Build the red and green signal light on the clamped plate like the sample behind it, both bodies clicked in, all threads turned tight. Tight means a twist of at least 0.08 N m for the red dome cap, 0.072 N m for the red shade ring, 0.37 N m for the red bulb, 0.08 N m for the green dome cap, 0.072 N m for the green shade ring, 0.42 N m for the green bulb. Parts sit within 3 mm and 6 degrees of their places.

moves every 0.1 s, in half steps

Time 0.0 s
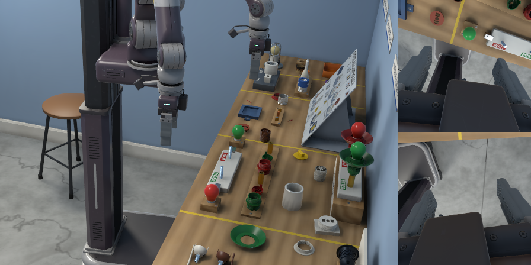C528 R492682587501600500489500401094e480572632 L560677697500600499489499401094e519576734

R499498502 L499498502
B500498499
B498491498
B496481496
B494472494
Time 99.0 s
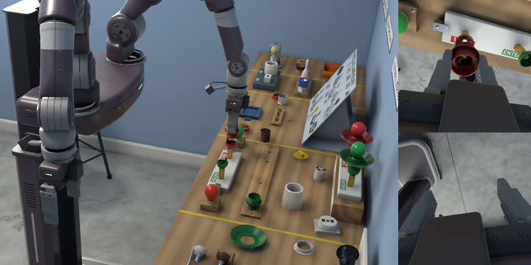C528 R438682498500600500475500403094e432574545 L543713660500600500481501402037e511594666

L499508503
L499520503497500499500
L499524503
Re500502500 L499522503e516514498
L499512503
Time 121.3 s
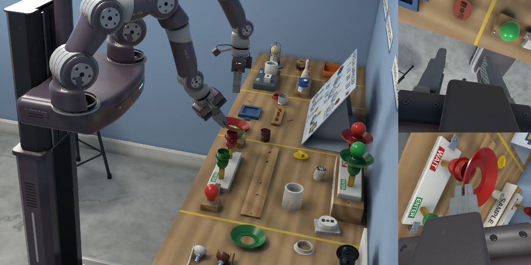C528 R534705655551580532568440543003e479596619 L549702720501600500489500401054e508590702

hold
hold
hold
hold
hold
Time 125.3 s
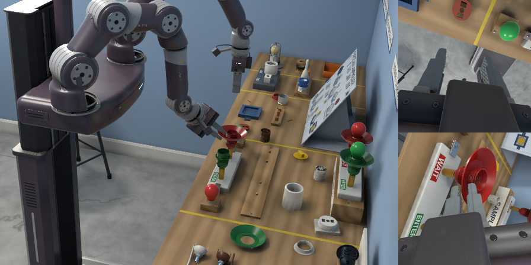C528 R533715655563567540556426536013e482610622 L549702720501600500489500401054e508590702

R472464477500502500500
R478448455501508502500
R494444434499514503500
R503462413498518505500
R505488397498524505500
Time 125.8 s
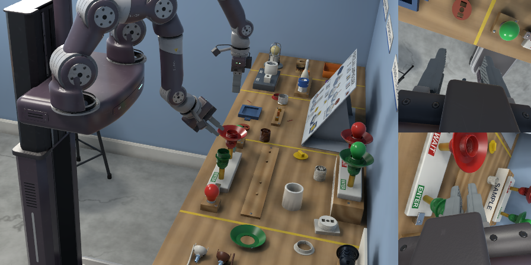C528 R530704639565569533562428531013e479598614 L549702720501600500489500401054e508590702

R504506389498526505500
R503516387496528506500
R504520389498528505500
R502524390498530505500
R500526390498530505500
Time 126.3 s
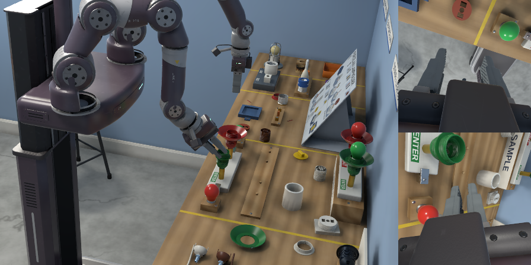C528 R532710611567573515571431515013e484599600 L549702720501600500489500401054e508590703

R500528390498530505500
R502530390498532505500
R503532392498532505500
R501536392498530507500
R499540393500530506500
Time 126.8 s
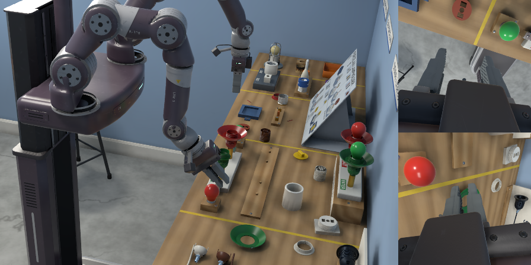C528 R534719583564577498576436496013e488605586 L549702720501600500489500401054e508590703

R499544397500528506500
R498550402500526504500
R501562414500524504500
R498570430500520504500
R497548458500512504500
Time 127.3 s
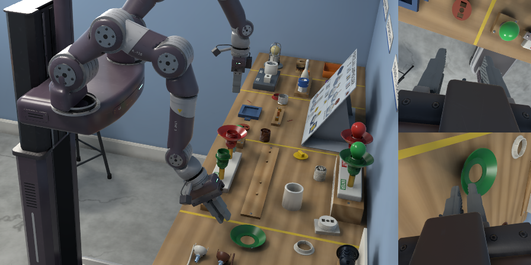C528 R534734561559580486577439481013e492618572 L549702720501600500489500401054e508590703

hold
hold
hold
R506508498
R513518495
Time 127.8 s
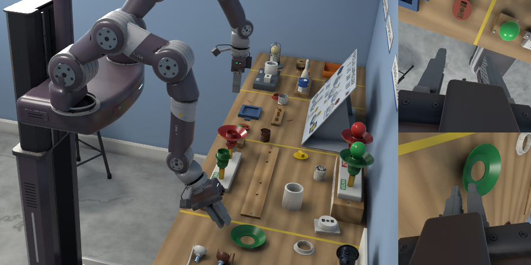C528 R535735561558580485577440480013e493621571 L549702720501600500489500401054e508590703

R521530492
R524536491
R519526493
R507512495
R499502498
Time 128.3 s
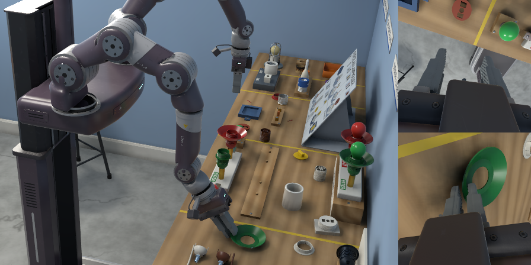C528 R540743559558580485577440480013e494628570 L549702720501600500489500401054e508590703

hold
R500498500
hold
R497498499500500500488
R497498499
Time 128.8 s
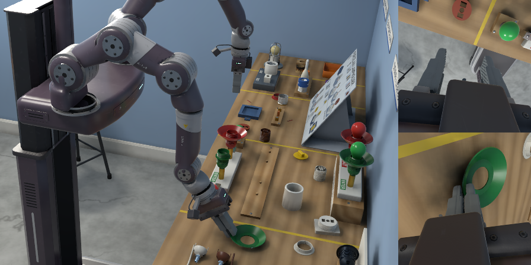C528 R540743559558580485577440480007e495628570 L549702720501600500489500401054e508590703

hold
R496502500500500500500
R496500500
R496490500
R495472504
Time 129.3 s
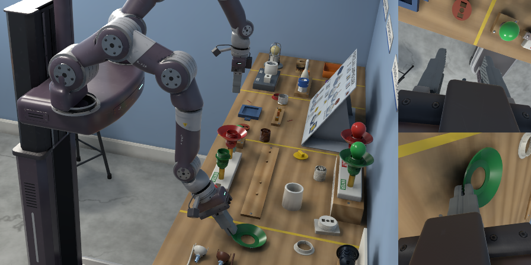C528 R540740559559579485576439480003e494628570 L549702720501600500489500401054e508590703

R490446523501494504500
R488422546501488502500
R486418568500482500500
R483426582500480500500
R481434589502478499500
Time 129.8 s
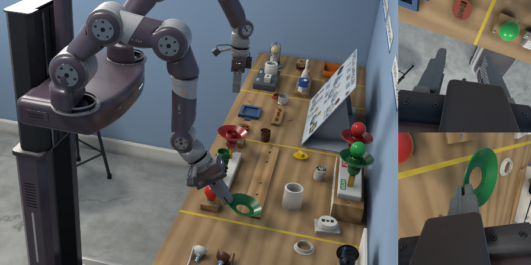C528 R536722575560580492579440491003e491610578 L549702720501600500489500401054e508590703

R480440592502476499500
R479442594502472499500
R478444597502472499500
R476446599502472499500
R476448599500470500500
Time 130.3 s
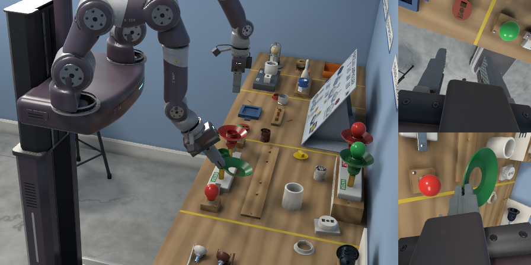C528 R530708600560580507579440509003e483596592 L549702720501600500489500401054e508590703

R477452601500470500500
R477462601502470499500
R476490597502470499500
R477514584502474499500
R485516551502484499500
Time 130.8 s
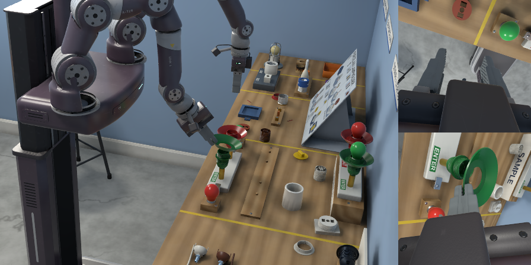C528 R525705624557580520575440528003e477591605 L549702720501600500489500401054e508590702

R493506520
hold
hold
hold
hold
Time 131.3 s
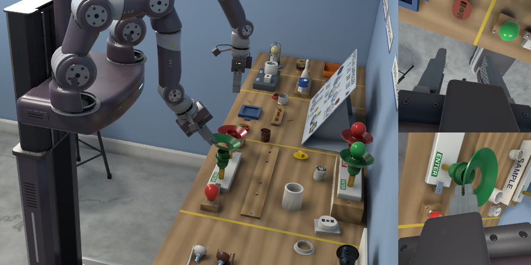C528 R524705625557579522574439528003e477592606 L549702720501600500489500401054e508590702

R502512499
R504524499
R503522497e521520505 Le500502500
R499510498
R492504497
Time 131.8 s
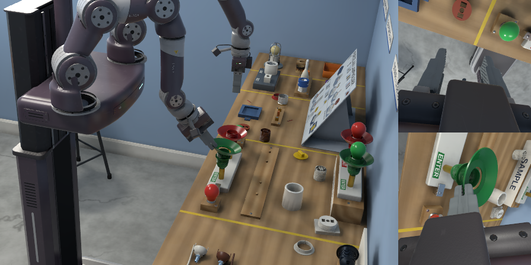C528 R525709625557580522574439529003e481595607 L549702720501600500489500401054e508590702

R488504496
R490508495501500497500
R492514497
hold
R495504498500500500500
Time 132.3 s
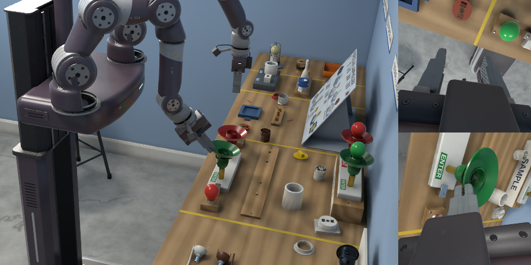C528 R524712624558578522573438528003e482598608 L549702720501600500489500401054e508590702

hold
hold
R497510497506500487500
R497520499511500472500
R497518499510500475500
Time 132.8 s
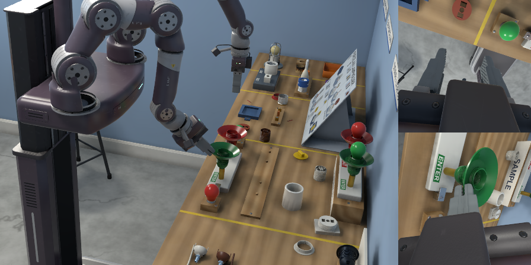C528 R524715624567570526565428525003e483604608 L549702720501600500489500401054e508590702

R496510500505500485500
R497504499
hold
hold
R497498499500500500510
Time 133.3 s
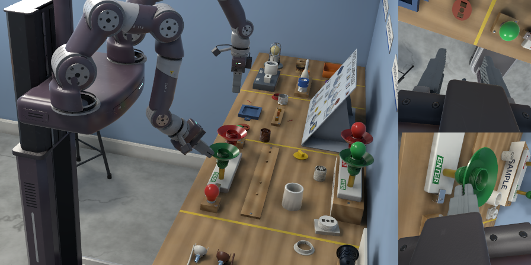C528 R524716624569567527562426524003e484609608 L549702720501600500489500401054e508591702

hold
hold
hold
R482482492
R467468481500502500540
R465466449493508505540
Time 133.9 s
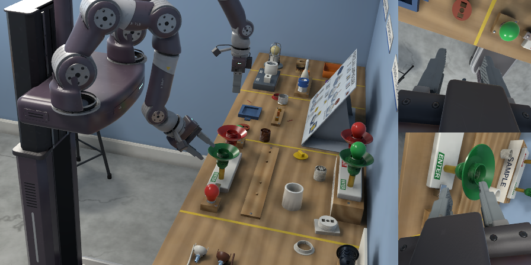C528 R520712621569567525563426524052e482605608 L549702720501600500489500401054e508591702

R474474416487514511519
R476492394485518517500
R477508385486522518500
R477518385486524520500
R475520385486524520500
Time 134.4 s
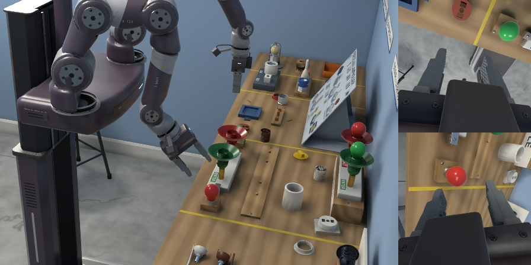C528 R515712594561579505577440520062e482598592 L549702720501600500489500401054e508591702

R470524385489526521500
R470526385492526523500
R473528386493526522500
R472528389494526524500
R472528389496526523500
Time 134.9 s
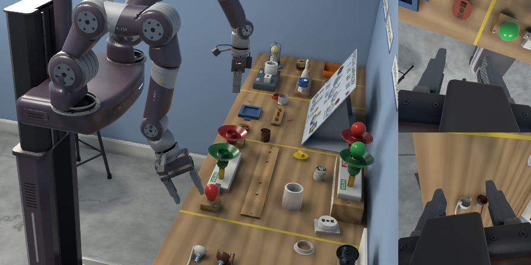C528 R508720565543590489590458504062e483599573 L549702720501600500489500401054e508591703

R470528389498526522500
R470530389502524523500
R471528391504522522500
R471528393504520522500
R471528393506518521500
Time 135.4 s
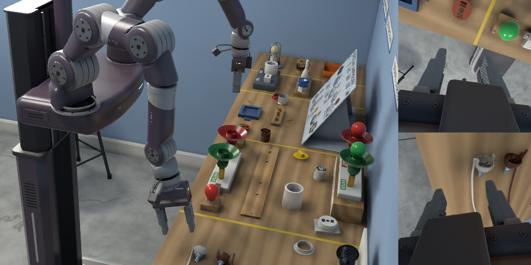C528 R502727536522597486596476485062e480603552 L549701720501600500489500401054e508591703

R471528393508516521500
R471528393509514518500
R472528395511512517500
R471528393513510516500
R471528391514508514500
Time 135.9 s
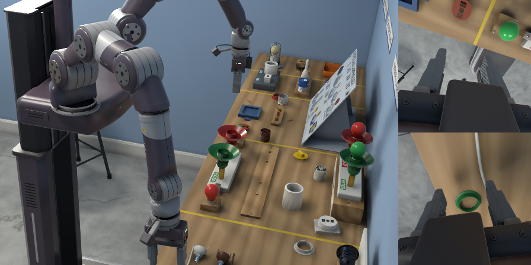C528 R496735509505600495596494474062e474613535 L549701720501600500489500401054e508591703

R472526401513506512500
R481516439507504508500
R491504478501502504500
hold
hold
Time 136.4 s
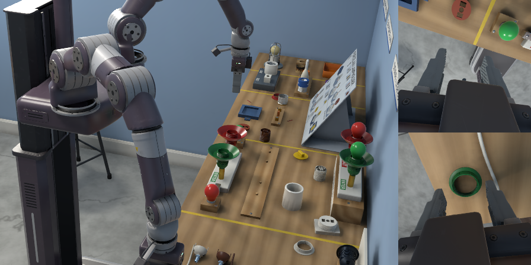C528 R493738499500600500596500471062e471621527 L549701720501600500489500401054e508590703

R498498501
hold
R499506498
R499516498
R499522498
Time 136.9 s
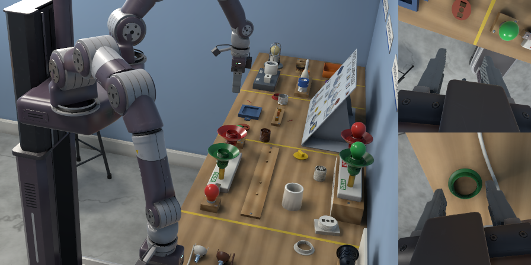C528 R493740498500600500596500471062e471623527 L549701720501600500489500401054e508591703

R499522498
R498520501
R498512501
R498506501
hold
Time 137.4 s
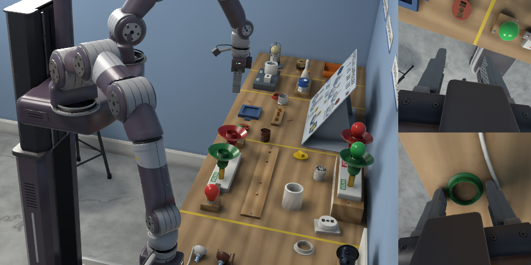C528 R493744498500600500596500471062e472627526 L549701720501600500489500401054e508591703

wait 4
R499498503
hold
hold
hold
R498500501500500500481
hold
